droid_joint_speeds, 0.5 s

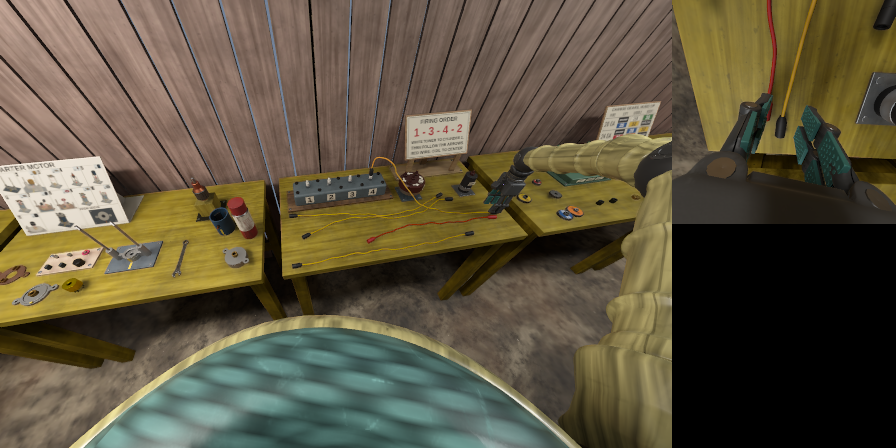R joints 104 35 23 54 -38 -56 79, 916 -559 853, 1 0 -100, 99 11 1, 41. Torso joints 704. Base. Camera 127 11 1548, 63 10 -77, 16 -99 0

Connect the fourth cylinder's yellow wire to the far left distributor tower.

[-0.14, -0.04, 0.06, -0.10, 0.01, 0.02, -0.27, 0.77, 0.000, 0.000, 0.000, 0.000]
